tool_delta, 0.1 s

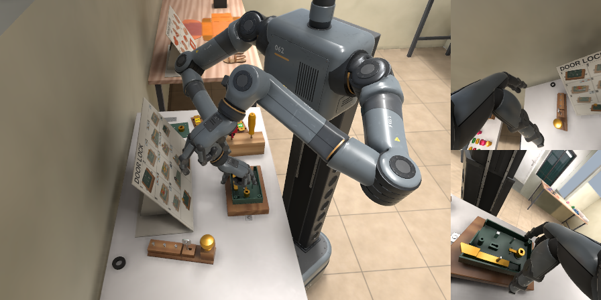R 42 909 791, 4 100 0, 98 -4 -18, 67, tips 16 -10 123, 29 103 124, 6 44 80, -13 40 67. L -51 582 586, 0 100 0, 87 0 50, 96, tips 17 13 122, 29 -106 123, 6 -107 125, -13 -40 67. Base. Camera 1005, 0 69 73, 100 1 0

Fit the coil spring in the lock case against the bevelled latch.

R500500500500500500504t500498499i500502500m500499495r500500500 L500500500t500500500r500500500 B500500500
